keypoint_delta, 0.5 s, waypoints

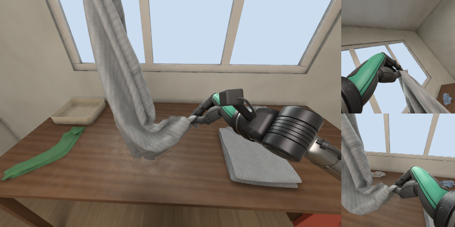R 71 243 319, -58 73 37, 19 -32 93, 0, tips 16 37 125, 21 51 126, 5 50 126, -12 47 121, -28 49 109. L -168 -109 425, 79 46 41, -41 89 -21, 0, tips 14 -48 123, 23 -56 127, 3 -45 124, -13 -47 122, -28 -49 109. Base. Head 3 33. Camera 1403, 0 58 81, 100 0 0

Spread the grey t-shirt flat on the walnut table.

R515391504548518524544512522t505546473i497473486m500486492r500500500l500500500 L468561497477523506479525510t507463476i496527487m502510494r500500500l500499500 B500500500
